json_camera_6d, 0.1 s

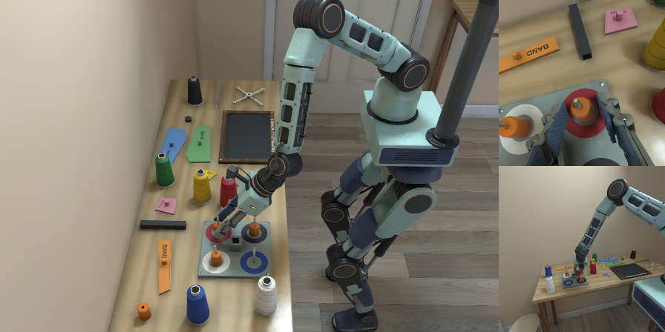R -79 161 1320, -59 59 55, 2 -68 74, 44. Base. Camera 1057, 1 -74 -67
{"arm": {"position": [-0.079, 0.161, 1.320], "rotation": [-0.805, -0.448, -0.389, 0.019, -0.676, 0.737], "gripper": 0.044}, "base": [0.000, 0.000, 0.000]}

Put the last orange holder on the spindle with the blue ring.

{"arm": {"position": [-0.071, 0.134, 1.294], "rotation": [-0.800, -0.448, -0.399, 0.011, -0.676, 0.737], "gripper": 0.044}, "base": [0.000, 0.000, 0.000]}
